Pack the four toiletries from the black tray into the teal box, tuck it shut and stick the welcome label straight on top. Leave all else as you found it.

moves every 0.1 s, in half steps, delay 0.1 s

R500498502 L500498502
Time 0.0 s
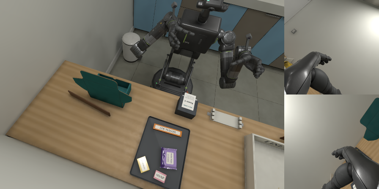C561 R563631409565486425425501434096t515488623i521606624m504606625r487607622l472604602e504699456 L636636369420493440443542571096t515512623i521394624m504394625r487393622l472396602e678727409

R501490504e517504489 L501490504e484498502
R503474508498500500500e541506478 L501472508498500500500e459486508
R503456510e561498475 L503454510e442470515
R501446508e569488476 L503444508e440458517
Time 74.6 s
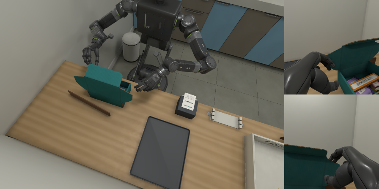C561 R434677401514551415450430449043t515521624i524576625m505582624r490541563l478540556e416704521 L505685368430571500532532589038t515480624i524427625m506426625r490460566l478461559e618685413

R433498488522482460500m501493501r500500502l500500502 L516460469511478521500
R427494472519484465500 L507464463509480519500
R425486446516484469500 L487470453504484516500
R423474416512486474500l501499501 L469476440500486512500
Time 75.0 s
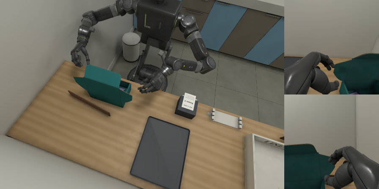C561 R420677399540556428441456432038t515520624i524573625m506574625r490541566l478540559e408687524 L508676361420560493512528595038t515480624i524427625m506426625r490460566l478461559e617686413

R436472410507488481500 L461482441497490508500e445502482
R456478424506490487500 L467488452497492507500e453498485
R479486457503494492500 L482492474497494505500e473498492
R498490484 L495492493
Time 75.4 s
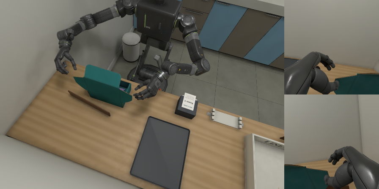C561 R406673382555554436442470424038t515521624i524573625m506574625r490541566l479539560e411682504 L501672349417554487503528596038t515480624i524427625m506426625r490460566l478461559e607687410

R504496499
hold
hold
hold
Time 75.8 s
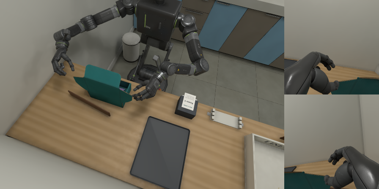C561 R405672380557553437442471424038t515521624i524573625m506574625r490541566l479539560e412681500 L500671348417553485501529596038t515480624i524427625m506426625r490460566l478461559e605687410

hold
R506498501 L504498501
R508498501 L506498501
hold
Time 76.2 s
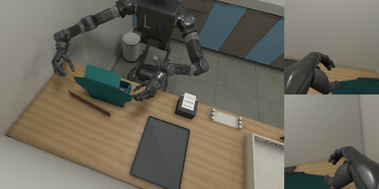C561 R405672380557553437442471424038t515521624i524573625m506574625r490541566l479539560e412681500 L500672348417553485501529596038t515480624i524427625m506426625r490460566l478461559e605687410

hold
R502498500
hold
Ri500499500 Lt500499500i500501500m500501500
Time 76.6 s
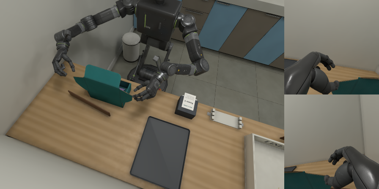C561 R406672380557553437442471424038t515521624i524573625m506574625r490541566l479539560e412681500 L500672347417553485501529596038t515480624i524427625m506426625r490460566l478461559e606687410

R510502501502502500500t500504500i500495500m500495500 L497504505502498502500t500495500i500505500m500505500
R520508499 L487512510502496502500
R528516496502502500500i500495500 L478518515502496500500t500495500i500505500m500505500
R531522493t500503500i500495500m500495500 L472520514502496500500t500496500i500505500m500505500
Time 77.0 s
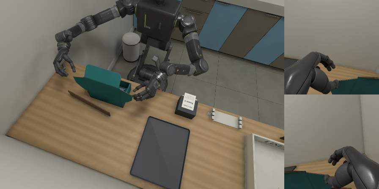C561 R408673379556553437441472424030t515524624i524569625m506570625r490541566l479539560e412682500 L498674348417553484499528596029t515475624i524431625m506431625r490460566l478461559e603689410

R533522491t500503500i500495500 L470522513t500496500i500505500m500505500
R531520489t500503500i500495500m500495500 L473522510t500496500i500505500m500505500
R527516492t500503500i500495500m501495500 L479518507t500496500i500506500m500505500
R521512495t500504500i500495500m501495500 L483514507t500496500i500505500m500505500
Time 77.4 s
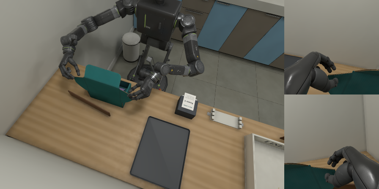C561 R414678377556553437441472424023t515526624i524564625m506565625r490541566l479539560e413684500 L493678350417554483498527596020t515471624i524436626m506436625r490460566l478461559e599691410

R514506498i500495500m500495500 L491506505t500496500i500506500m500505500
Rt500504500i500495500m500495500 Lt500496500i500506500m500505500
Rt500504500i500495500m500495500 Lt500496500i500506500m500505500
Rt500504500i500494500m500495500 L502498502t500496500i500506500m500505500
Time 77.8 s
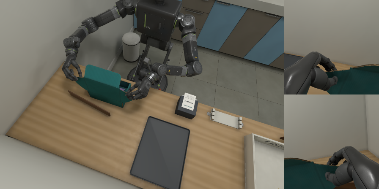C561 R416680376556553437441472424013t515530624i524558626m506559625r490541566l479539560e413685500 L490680351417553483498527596009t515467624i524443626m506442626r490460566l478461559e597693411

Rt500504500i500494500m500495500 Lt500496500m500506500
Rt500504500m500495500 Lt500495500
Rt500504500m500496500 Lt500498499i499503499m500501499
Rt500504500 Lt500493498i498505498m500502498r500499498l501500499
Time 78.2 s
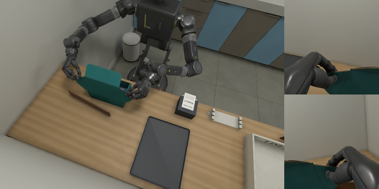C561 R416680376556553437441472424002t515535624i524552626m507553626r490541566l479539560e413685500 L490680351417553483498527596001t515464625i524448626m506447626r490460566l478461559e597693411

Rt500503499i499496499m500498499 Lt501488495i498507497m500505496r500500497l501500497
Rt501508497i498494497m499496497r500500498l500501498 Lt501487495i498507497
Rt501512495i498491496m499494496r500500497l501500497 Lt501487495i498507497m499506497r500500497
R502496502t501513496i498493497m499495497 Lr500500497l500500498
